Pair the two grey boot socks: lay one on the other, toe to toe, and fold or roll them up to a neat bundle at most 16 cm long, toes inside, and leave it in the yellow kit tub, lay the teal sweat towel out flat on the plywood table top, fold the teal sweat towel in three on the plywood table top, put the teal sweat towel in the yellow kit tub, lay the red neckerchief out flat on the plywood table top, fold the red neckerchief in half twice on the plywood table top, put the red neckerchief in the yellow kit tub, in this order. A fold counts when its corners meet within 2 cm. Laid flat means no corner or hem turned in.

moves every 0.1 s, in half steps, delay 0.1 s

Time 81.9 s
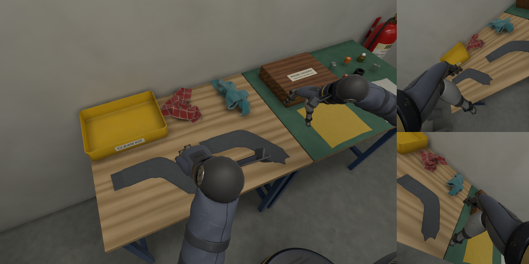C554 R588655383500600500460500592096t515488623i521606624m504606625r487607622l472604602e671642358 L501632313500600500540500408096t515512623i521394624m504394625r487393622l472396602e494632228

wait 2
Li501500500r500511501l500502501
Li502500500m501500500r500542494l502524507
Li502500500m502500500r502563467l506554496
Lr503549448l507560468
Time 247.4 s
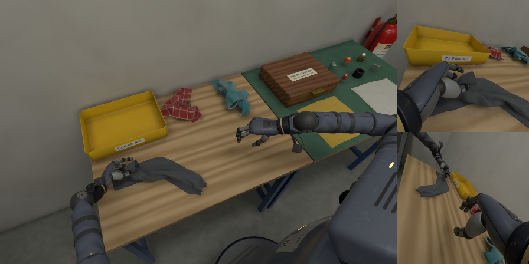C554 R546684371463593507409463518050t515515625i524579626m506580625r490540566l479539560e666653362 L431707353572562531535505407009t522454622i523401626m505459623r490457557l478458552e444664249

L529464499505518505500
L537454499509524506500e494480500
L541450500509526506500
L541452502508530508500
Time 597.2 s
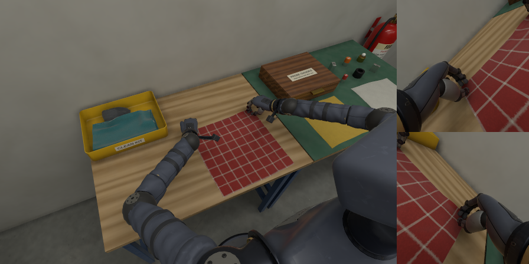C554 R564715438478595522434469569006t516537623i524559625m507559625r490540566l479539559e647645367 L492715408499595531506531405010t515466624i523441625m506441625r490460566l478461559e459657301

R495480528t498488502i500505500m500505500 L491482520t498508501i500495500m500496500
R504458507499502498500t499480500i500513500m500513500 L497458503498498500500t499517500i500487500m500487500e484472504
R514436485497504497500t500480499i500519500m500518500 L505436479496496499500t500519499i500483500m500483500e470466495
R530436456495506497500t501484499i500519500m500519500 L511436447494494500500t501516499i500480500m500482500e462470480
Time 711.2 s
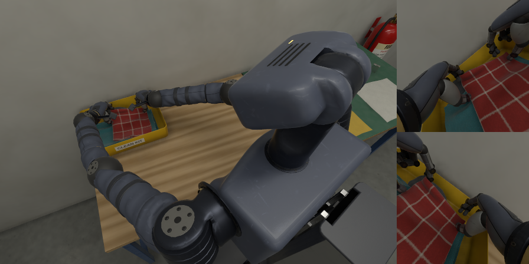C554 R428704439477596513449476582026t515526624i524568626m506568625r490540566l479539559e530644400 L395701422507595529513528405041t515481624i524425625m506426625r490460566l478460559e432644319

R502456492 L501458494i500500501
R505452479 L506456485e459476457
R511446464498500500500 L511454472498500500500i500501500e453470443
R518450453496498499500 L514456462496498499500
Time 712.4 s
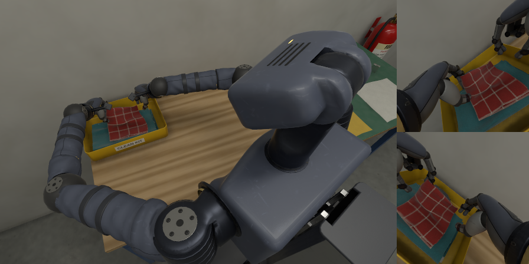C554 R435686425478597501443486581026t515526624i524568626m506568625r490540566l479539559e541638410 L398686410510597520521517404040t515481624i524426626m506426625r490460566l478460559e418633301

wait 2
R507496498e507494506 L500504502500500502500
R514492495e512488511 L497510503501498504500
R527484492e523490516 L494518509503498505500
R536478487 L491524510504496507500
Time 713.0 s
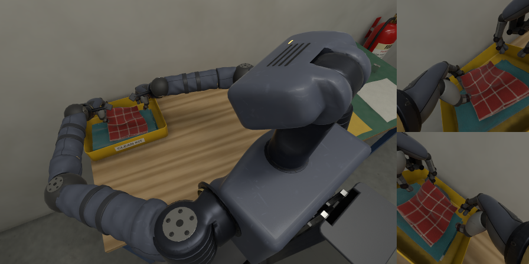C554 R437685424478597501443486581026t515526624i524568626m506568625r490540566l479539559e544636412 L398688411508598520521518404040t515481624i524426626m506426625r490460566l478460559e419634302

R541476484499500498500 L491528512504496509500
R543476486 L489530512504496507500
R543478486500498494500 L489532510503496505500
R541482486498496491500 L492530508
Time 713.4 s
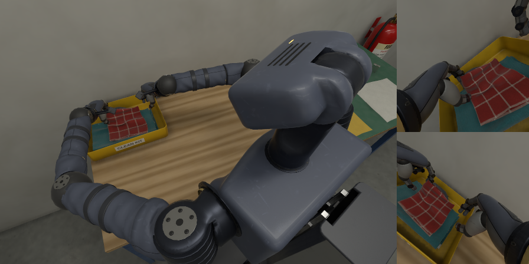C554 R446680421479598501443487581026t515526624i524568626m506568625r490540566l479539559e551635416 L395694413503597523523522405040t515481624i524426625m506426625r490460566l478460559e421637305

R538484487499496489500 L492526508
R535486490499496489500 L492526506
R529490493498496491500 L495520503
R518494494 L496512501
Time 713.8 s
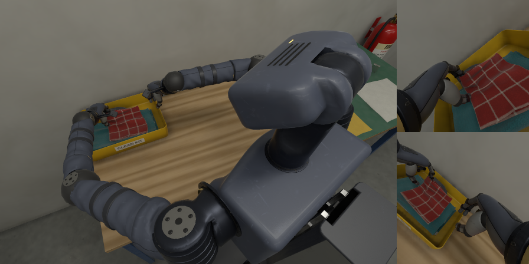C554 R454677418486599500439491579026t515526624i524568626m506568625r490540566l479539559e555633418 L394700415502597523523522405040t515481624i524426625m506426625r490460566l478460559e423641308

R509496496499498498500 L498506501
hold
hold
hold
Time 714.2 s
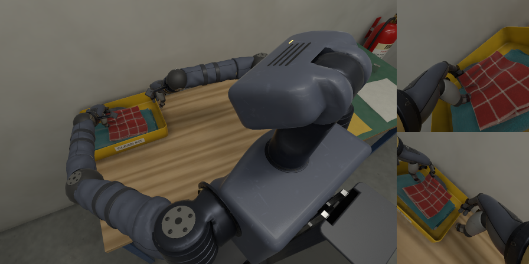C554 R456676418487599499438493578026t515526624i524568626m506568625r490540566l479539559e556632419 L393701415502597523523522405040t515481624i524426625m506426625r490460566l478460559e424641309

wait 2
Lt500503501i499495501m500504498
Lt500512502i497485502m499517488
Lt500522501i494475500m500529468
Lt500526498i494478498m501524459
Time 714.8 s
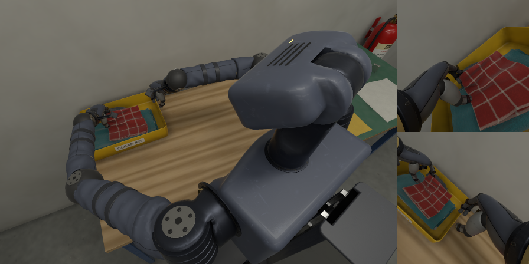C554 R456676418487599499438493578026t515526624i524568626m506568625r490540566l479539559e556632419 L393701415502597523523522405051t515494626i521410628m505445610r490460566l478460559e424641309

Li495485496m501511466
Lt500510497m501503485
Lm500501494
Lm500500497
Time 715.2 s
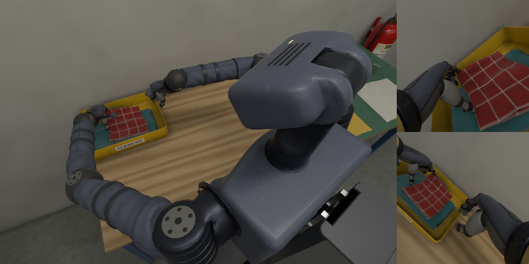C554 R456676418487599499438493578026t515526624i524568626m506568625r490540566l479539559e556632419 L393701415502597523523522405069t515512623i516399625m506457577r490460566l478460559e424641309

hold
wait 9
L500498500
L498494501
L495488503
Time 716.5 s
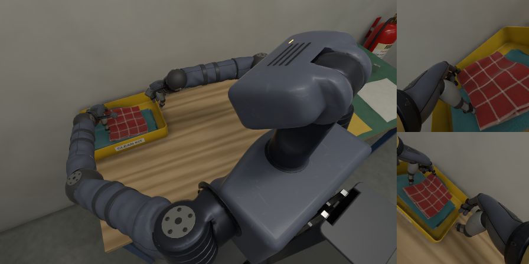C554 R456676418487599499438493578026t515526624i524568626m506568625r490540566l479539559e556632419 L393701415502597523523522405070t515513623i516399625m506457575r490460566l478460559e424641309

L495484505
L495480505
L495476505
L495474505
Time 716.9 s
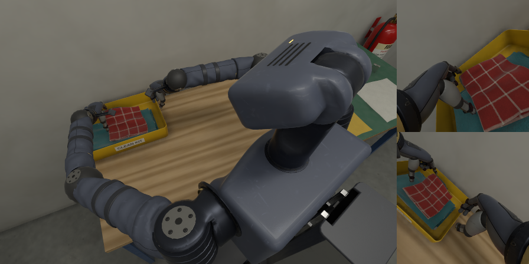C554 R456676418487599499438493578026t515526624i524568626m506568625r490540566l479539559e556632419 L392697416502597523523522405070t515513623i516399625m506457575r490460566l478460559e424639310

L495474503
L498480501
L498486501
hold
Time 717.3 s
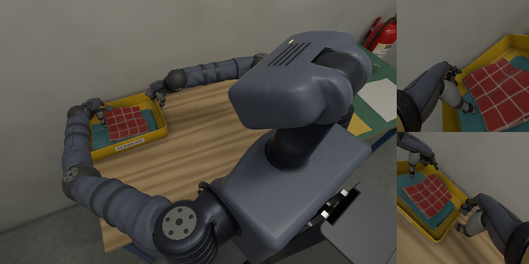C554 R456676418487599499438493578026t515526624i524568626m506568625r490540566l479539559e556632419 L391692417502597523523522405070t515513623i516399625m506457575r490460566l478460559e423637310

hold
hold
hold
hold
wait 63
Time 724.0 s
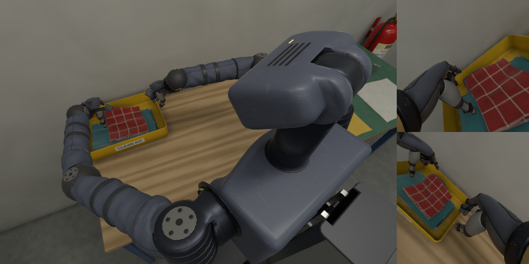C554 R456676418487599499438493578026t515526624i524568626m506568625r490540566l479539559e556632419 L391692417502597523523522405071t515513623i516396624m506457575r490460566l478460559e423637310

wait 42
L502498499
L509498496498500501500
L516498494494500500500e491482494
L529498491490498499500
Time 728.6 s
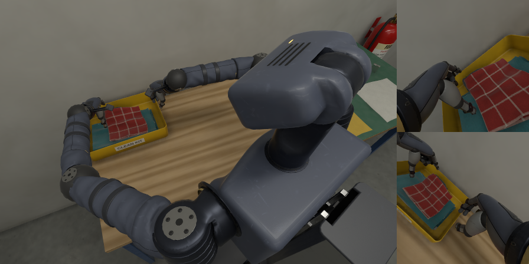C554 R456676418487599499438493578026t515526624i524568626m506568625r490540566l479539559e556632419 L393692416502598521523520405071t515513623i516396624m506457575r490460566l478460559e422635309

L540500489486496498500
L540508489486496498500
L531516491490498499500
L522526495494500499500
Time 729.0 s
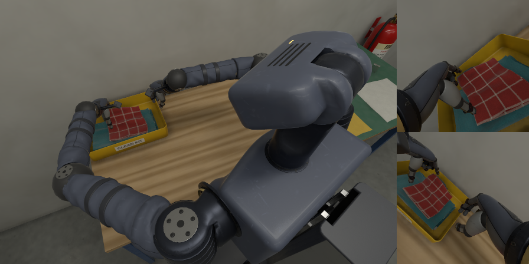C554 R456676418487599499438493578026t515526624i524568626m506568625r490540566l479539559e556632419 L400694414502599513525512404071t515513623i516396624m506457575r490460566l478460559e421632308

R500500500 L515532500
L507534504
L502530507
L500526508
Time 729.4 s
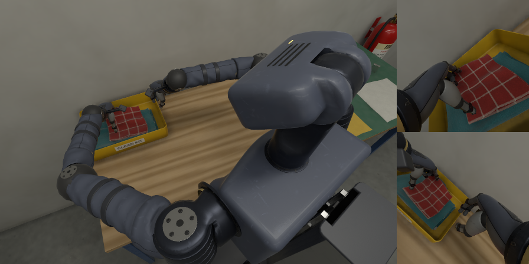C554 R456676418487599499438493578026t515526624i524568626m506568625r490540566l479539559e556632419 L402701414503599512525511404071t515513623i516396624m506457575r490460566l478460559e423636310

L498524510
L498520510
L499520506
L499514504
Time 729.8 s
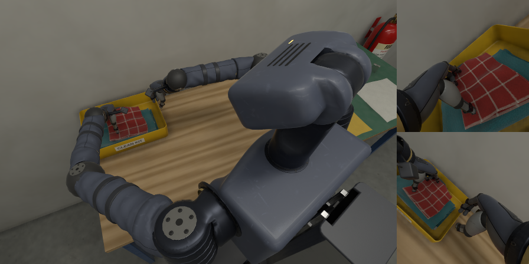C554 R456676418487599499438493578026t515526624i524568626m506568625r490540566l479539559e556632419 L402705416503599512525511404071t515513623i516396624m506457575r490460566l478460559e425639313

L499508504
L500504502
hold
hold
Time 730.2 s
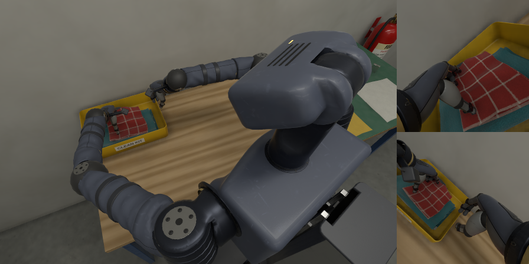C554 R456676418487599499438493578026t515526624i524568626m506568625r490540566l479539559e556632419 L402707416503599512525511404071t515513623i516396624m506457575r490460566l478460559e426640314

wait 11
L500494500
L500486500
R504498499 L500472500
R513496499 L500460498
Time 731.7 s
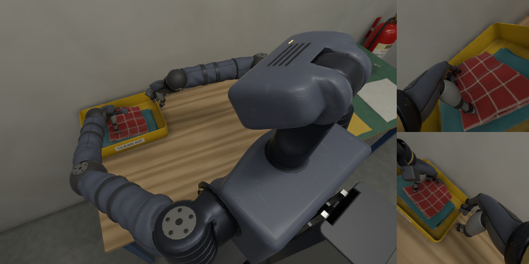C554 R456676418487599499438493578026t515526624i524568626m506568625r490540566l479539559e556632419 L402705416503599512525511404071t515513623i516396624m506457575r490460566l478460559e425638313

R532492498e526490511 L503446497e481464487
R550488498 L506438493
R566482498 L505430489
R573480496 L508428485498500500500
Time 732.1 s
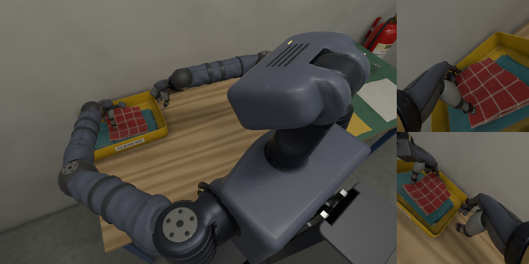C554 R463674418487599499438493578026t515526624i524568626m506568625r490540566l479539559e565631422 L402693415503599512525511404071t515513623i516396624m506457575r490460566l478460559e421631309

R571482497500496498500 L516432471498498500500
R564482500501494496500 L526442453498496501500
R555482502501490494500 L536454431496494501500e469458428
R549484502501486494500 L545460419496492501500
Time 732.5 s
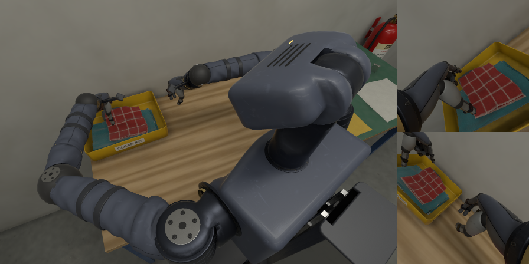C554 R478671417488599499436493576026t515526624i524568626m506568625r490540566l479539559e579629424 L406680408501599511527510404071t515513623i516396624m506457575r490460566l478460559e415622298

R547486504501484494500 L550466409494492500500
R544486505503486495500 L552468408494492500500
R544484505503486495500e546478499 L550466409494492500500
R544484505501486494500 L550466409494492500500
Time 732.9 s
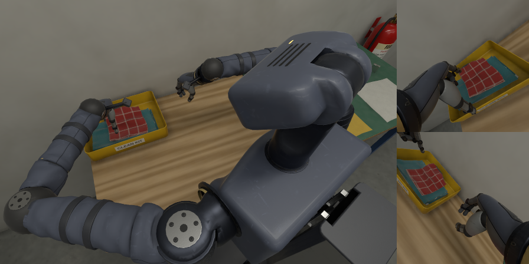C554 R488667418492600501428494569026t515526624i524568626m506568625r490540566l479539559e589625424 L417672389500600508533507406071t515513623i516396624m506457575r490460566l478460559e411617281

R544486505501486494500 L549468411494492500500e494478434
R540488504503486495500 L545470419494492499500e500480442
R530490504503490497500 L534478439496494499500e501488457
R518494502501494496500 L522486460496496499500e501490471
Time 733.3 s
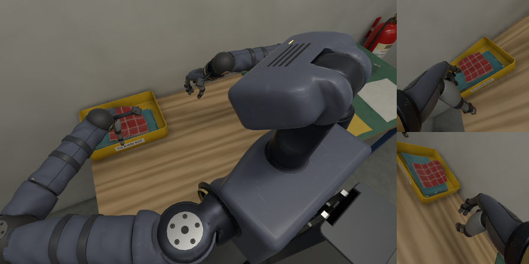C554 R497664419496600502421495561026t515526624i524568626m506568625r490540566l479539559e598622423 L427665371499600505539505408071t515513623i516396624m506457575r490460566l478460559e411614268

R508498502 L511494480e501498490
Le500500498
hold
hold
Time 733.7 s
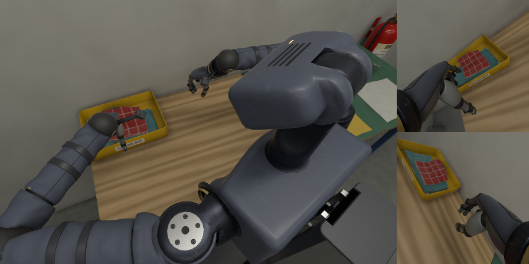C554 R499664420497600502420497560026t515526624i524568626m506568625r490540566l479539559e599622423 L429664367499600503540504409071t515513623i516396624m506457575r490460566l478460559e411613267

hold
hold
hold
hold
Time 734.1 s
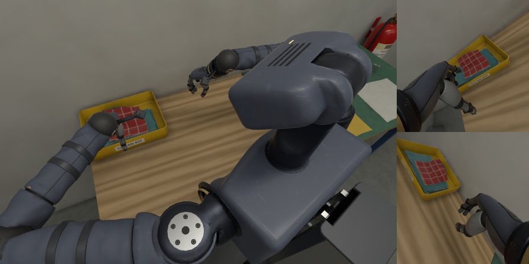C554 R499664420497600502420497560026t515526624i524568626m506568625r490540566l479539559e599622423 L429664367499600503540503409071t515513623i516396624m506457575r490460566l478460559e411613267

hold
hold
hold
hold
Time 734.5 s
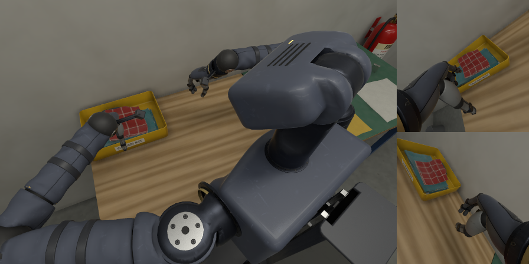C554 R499664420497600502420497560026t515526624i524568626m506568625r490540566l479539559e599622423 L429664367499600503540503409071t515513623i516396624m506457575r490460566l478460559e411613267

hold
hold
hold
hold
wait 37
done
